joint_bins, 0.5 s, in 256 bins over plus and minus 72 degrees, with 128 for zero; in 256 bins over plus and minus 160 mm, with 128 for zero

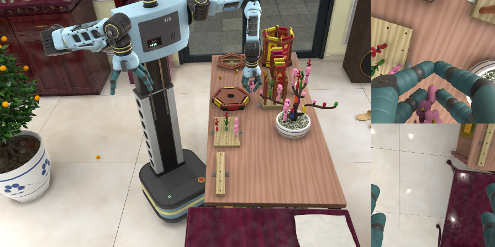R joints 130 56 -107 95 113 -105 -23, 455 -287 569, 0 0 -100, 47 88 0, 112, tips 19 -66 131, 19 66 131, -19 66 131, -19 -66 131. L joints 70 89 -102 125 70 -64 -69, 324 358 218, 1 0 -100, 32 95 1, 0, tips 18 7 131, 19 -5 131, -19 -14 131, -19 10 131. Torso joints 867. Base. Camera 1416 -566 1197, -69 34 -64, 51 86 -9

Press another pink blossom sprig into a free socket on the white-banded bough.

128 128 128 128 128 128 128 255 128 128 128 128 128 128 128 128 128 128 128 128 128 132 131 120 135 128 130 0 128 129 128 128 127 128 128 128 128 128 128 128 128 128 128 128
